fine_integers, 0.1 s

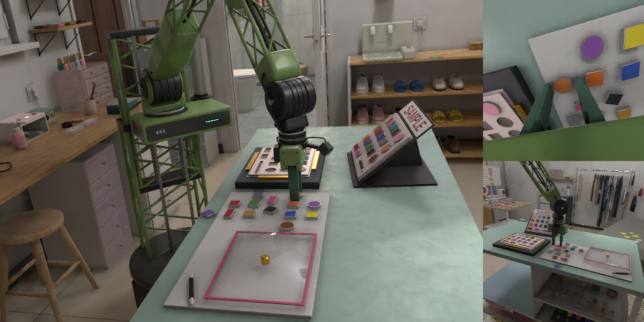R 919 53 12, 0 0 -100, 78 -63 0, 39. Base. Camera 1817 -479 495, -86 38 -34, 43 90 -10
91858,5306,1173,-28332,-13528,19,3874,0,0,0

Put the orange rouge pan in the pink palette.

91859,5311,1188,-28347,-13526,9,0,10,-5,5
